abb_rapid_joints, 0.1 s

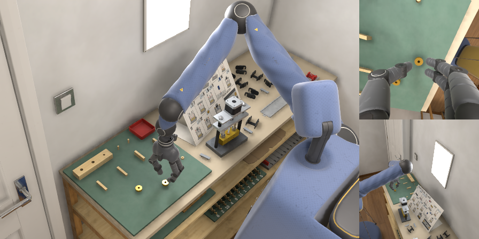R joints 117 12 -119 121 -58 13 1, 574 42 930, -4 -2 -100, -97 -24 4, 30, tips 0 -27 176, 15 25 178, -15 26 178. Torso joints 664. Base. Camera -219 916 2334, 47 -56 -68, -73 -69 6
MoveAbsJ [116.8,12.4,-119.1,121.0,-58.1,13.4,1.2], vmax, fine, tool0;
g_MoveTo 30.5;
Set_thumb [0.0,-27.3,176.3];
Set_index [15.2,25.4,177.9];
Set_middle [-15.2,25.8,177.8];
Set_torso [664.4];
Set_base [0.0,0.0,0.0];

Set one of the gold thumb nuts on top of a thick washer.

MoveAbsJ [116.4,12.3,-119.3,120.9,-58.0,13.0,1.2], vmax, fine, tool0;
Set_thumb [0.0,-26.8,176.1];
Set_index [15.2,26.0,177.9];
Set_middle [-15.2,26.4,177.8];
